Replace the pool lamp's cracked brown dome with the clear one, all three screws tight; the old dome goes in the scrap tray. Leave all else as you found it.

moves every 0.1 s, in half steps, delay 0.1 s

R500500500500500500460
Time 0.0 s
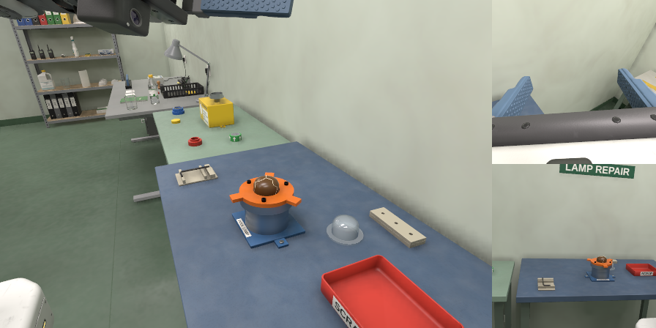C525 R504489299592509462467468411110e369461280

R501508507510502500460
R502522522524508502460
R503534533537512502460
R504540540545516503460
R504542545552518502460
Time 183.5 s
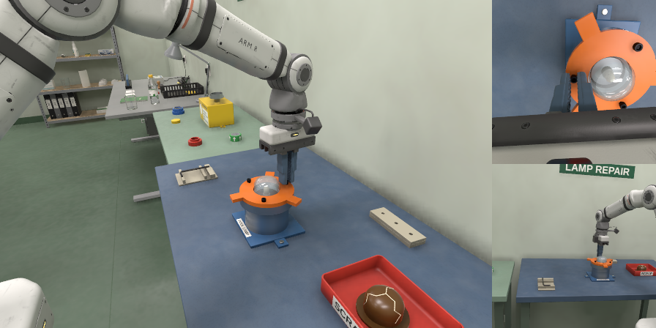C525 R520578394500600500403500476008e451488339

R500500500500630500500
R500500500498628501500
R500500500498628501500
R500500500498628501500
R500500500499630498500
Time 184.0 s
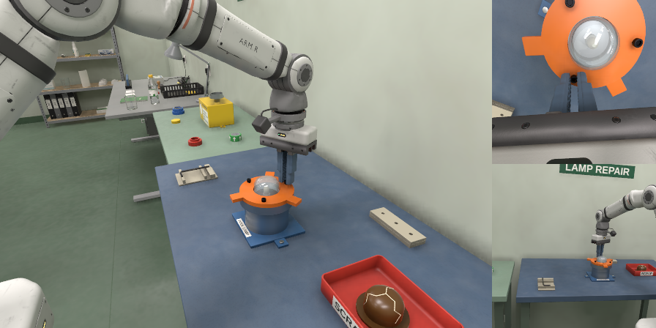C525 R520578394500600500436500577008e451488339

R500500500499630498500
R500500500500628500500
R500500500500628500500
R500500500498630501500
R500500500498630501500
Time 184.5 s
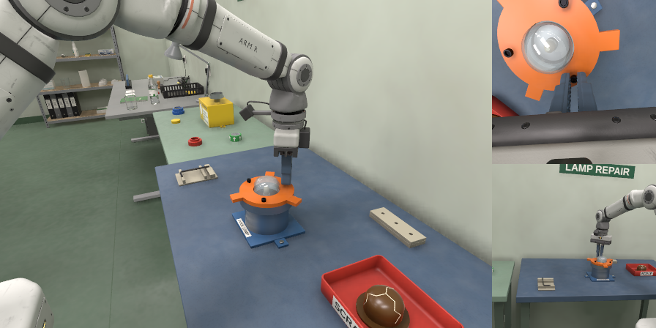C525 R520578394500600500541500591008e451488338

R500500500498628501500
R500500500499628498500
R500500500499630498500
R500500500500630500500
R500500500498628501500
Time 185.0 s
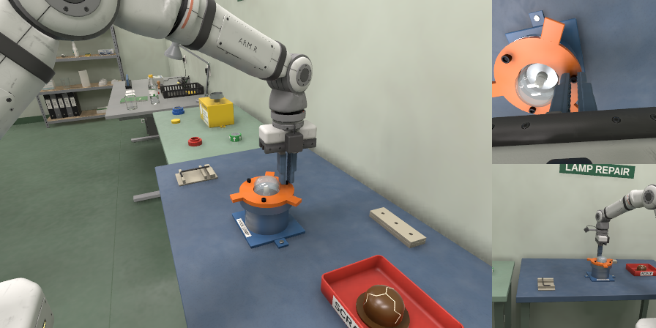C525 R520578394500600500600500502008e451488338

R500500500498620501500
R500500500500580500500
hold
R500500500500506500500
hold
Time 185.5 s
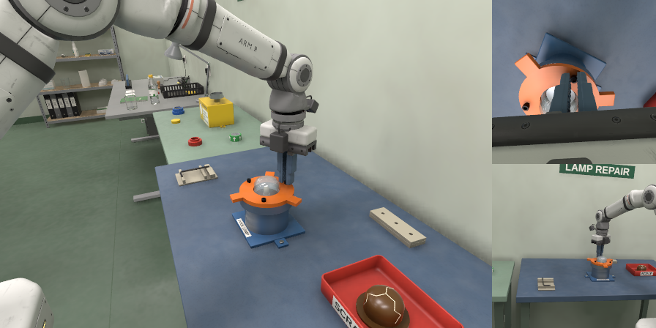C525 R520578394500600500578500438008e451488338

hold
R500500500500500500510
R500500500500500500507
hold
hold
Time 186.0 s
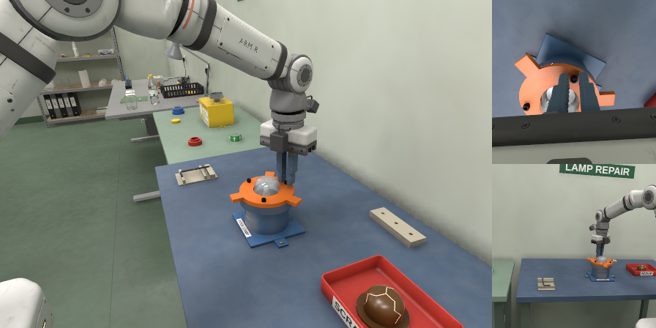C525 R520579394500600500578500438015e451488339

R500500500500472500500
R500500500500426500500
R500500500502388499500
R500498500503374500500
R500498500501370502500
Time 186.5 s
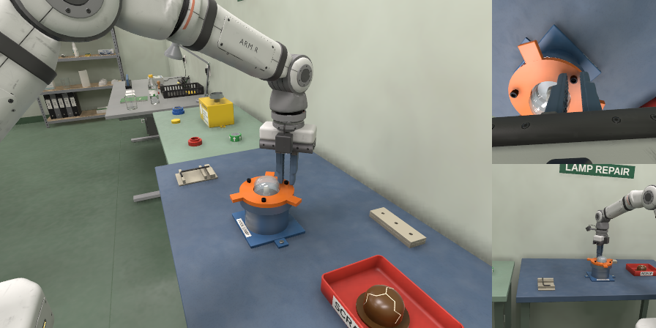C525 R520579394500600500599500487015e451488339

R500500500500370500500
R500500500502370499500
R499498498502372499500
R499498498501372502500
R498500501500372500500
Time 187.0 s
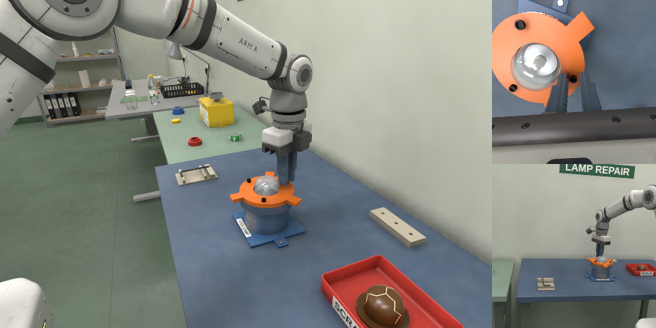C525 R520578394500600500555500584015e451488338

R500500500500370500500
R500500500502370499500
R500500500501372502500
R500500500501372502500
R500500500500372500500
